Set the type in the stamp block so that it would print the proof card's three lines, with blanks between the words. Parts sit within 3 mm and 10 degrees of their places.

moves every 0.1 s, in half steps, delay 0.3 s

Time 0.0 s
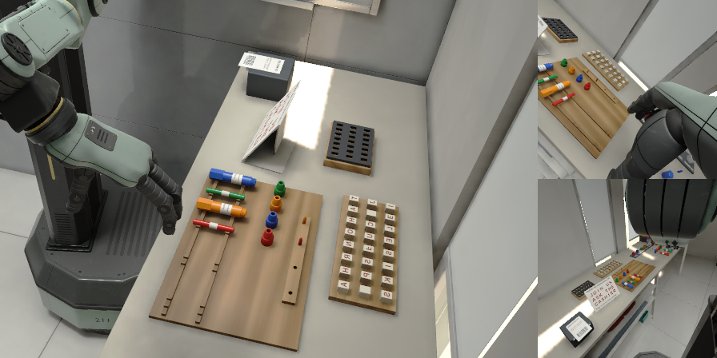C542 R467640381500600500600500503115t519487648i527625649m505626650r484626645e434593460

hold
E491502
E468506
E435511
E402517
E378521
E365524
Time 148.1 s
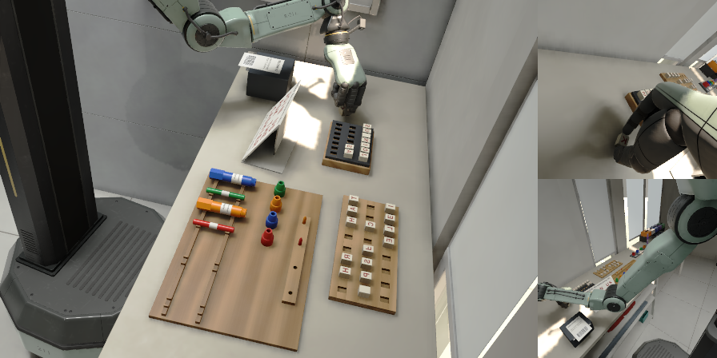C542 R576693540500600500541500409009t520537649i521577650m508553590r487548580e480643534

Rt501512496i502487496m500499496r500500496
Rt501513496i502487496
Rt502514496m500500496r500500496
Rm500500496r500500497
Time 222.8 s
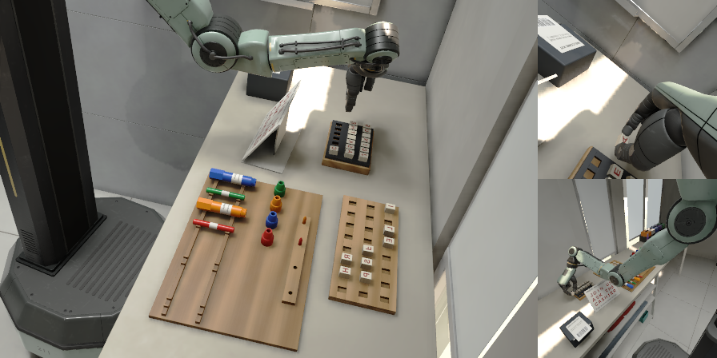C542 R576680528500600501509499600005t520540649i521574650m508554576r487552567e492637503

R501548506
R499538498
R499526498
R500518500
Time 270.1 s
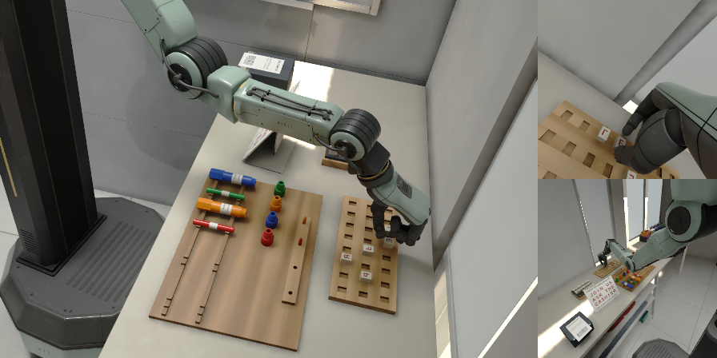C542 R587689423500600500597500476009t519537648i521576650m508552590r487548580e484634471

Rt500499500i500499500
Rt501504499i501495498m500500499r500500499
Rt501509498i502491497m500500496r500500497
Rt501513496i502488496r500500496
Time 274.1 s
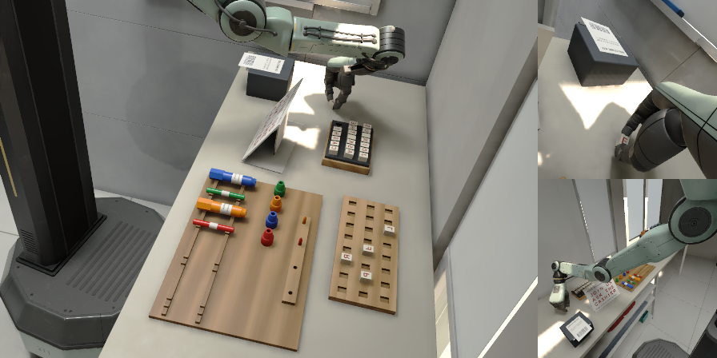C542 R570693547499600501457498590005t520539648i521573650m508554576r487552567e504624515

Ri500501500
hold
R499498498t500499500i500501500
R499496498i500501500
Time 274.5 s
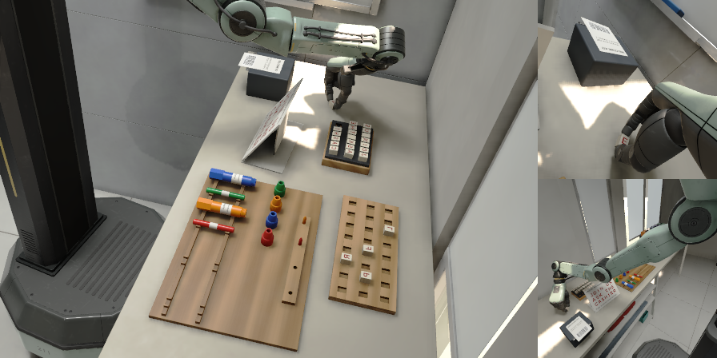C542 R570693547499600501457498590007t519538649i521574650m508554576r487552567e504624515

R500490500t500495500i499505500m500500501r500500501
R500480500m500500502r500498505
R500472500m500499508r500497508
R500470500m500499506r500497508
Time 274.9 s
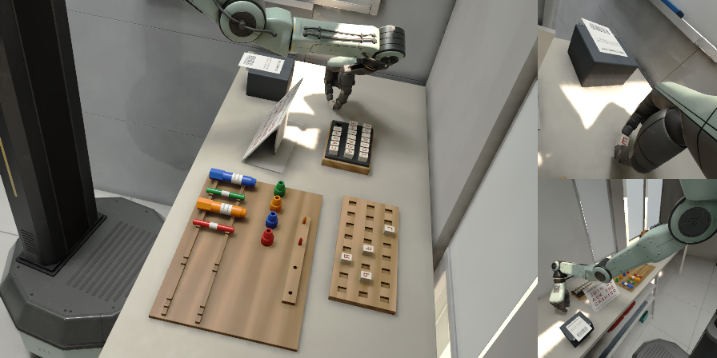C542 R570693546499600501457498590009t519537649i521575650m508554576r487552567e504625515

R500478500500512500500m500497506r500499506
R500486500500526500500m500498505r500500504
R500494500500542500500
R500498500500558500500r500500502
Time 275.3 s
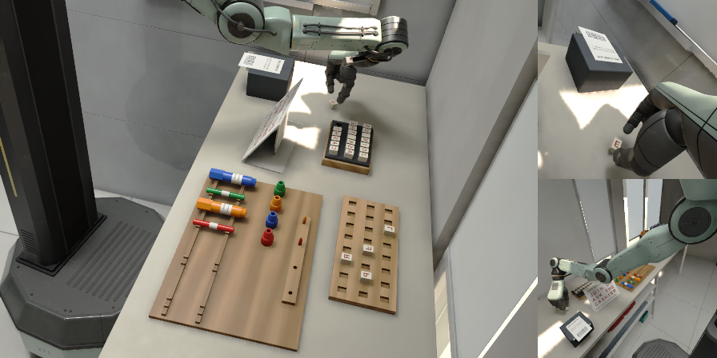C542 R570686547499600501460498592014t519533649i520580650m508552583r487548577e502627515

R498500501500570500500m500501502
R498500501500576500500
R498500501500578500500
R498500501500578500500m499501501
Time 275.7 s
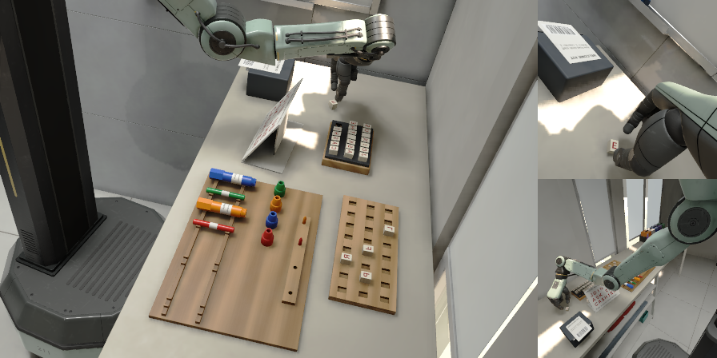C542 R571686547500600501501499600014t519532649i520580650m508550587r487549580e490639513

R499500503500578500500m499501502
R501500502500574500500t501504499i501496499m500501500r500500499
R500500500498572501500t500501500i500499500m500501501r500499500
R500502500497570499500t500502500i500498500r500499500
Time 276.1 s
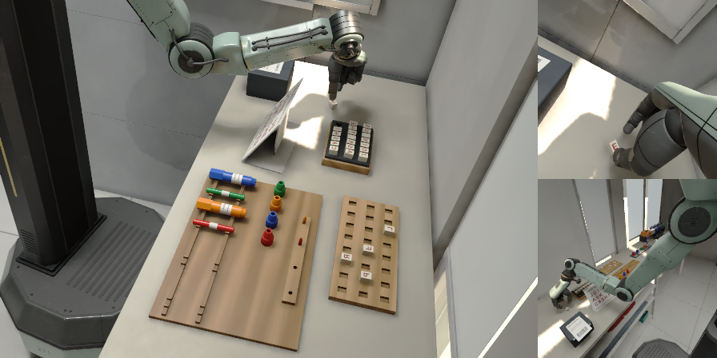C542 R570685547500600501558499582014t519532649i520580650m508552589r487549580e474650514

R501502502497568499500t500505499i500495499m500500499r500500498
R501500502500568500500t501511497i501489497m500500496r500500496
R501500502500568500500t500501500i500499500m500500501r500501500
R498502501498566501500t500495501i499505501m500500502r500500502
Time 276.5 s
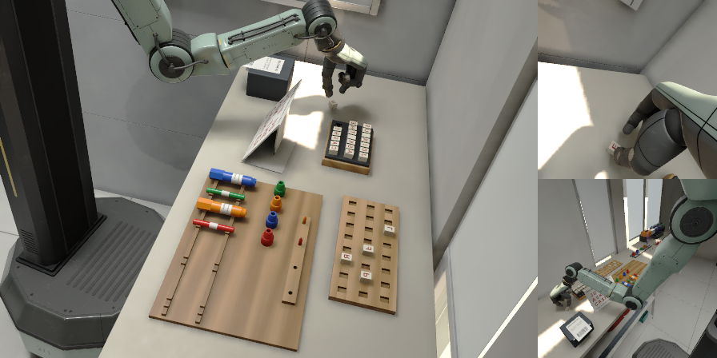C542 R570685547500600501591500541010t519535648i521577650m508552589r487548579e464655517

R498502501496566502500
R501502502498568501500
R501502502498570501500
R500502500498574501500
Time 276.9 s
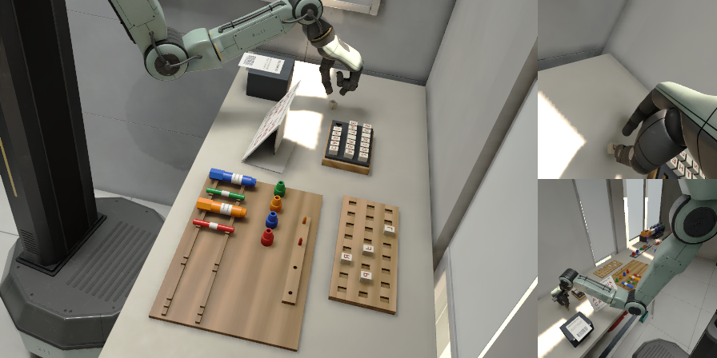C542 R570685547500600501600500490010t520535648i521577650m508552589r487548579e462656522

R501502502498576501500
R501504502496574502500
R501504502497570504500
R498510501499558503500
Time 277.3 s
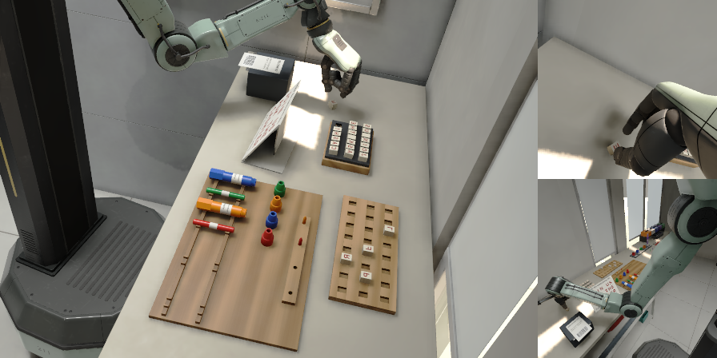C542 R570686547501600501583500445012t520534648i520578650m508552590r487548579e465654527

R498518501499538503500
R500518500498518501500
hold
hold
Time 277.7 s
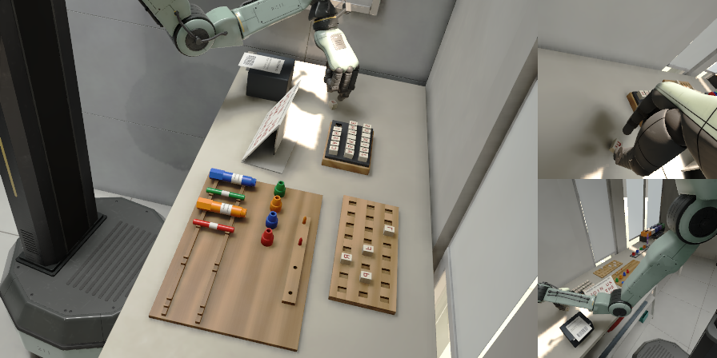C542 R570687547500600501549500413012t520534648i520578650m508552590r487548579e474647535

R500498500501500502500
hold
R500500500
R497502499
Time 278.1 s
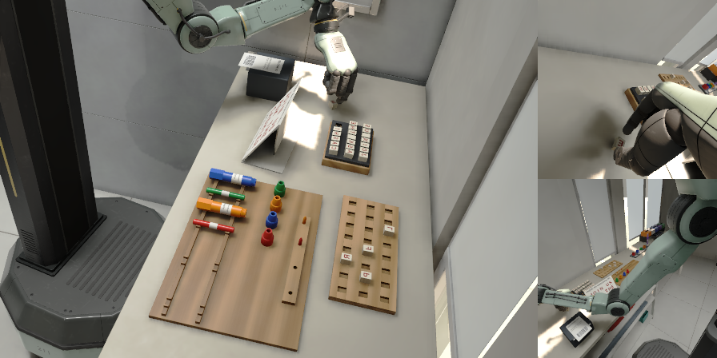C542 R570689547500600500544500410012t520534648i520578650m508552590r487548579e476646536

R496502497
R496506497
R499512498
R499516498
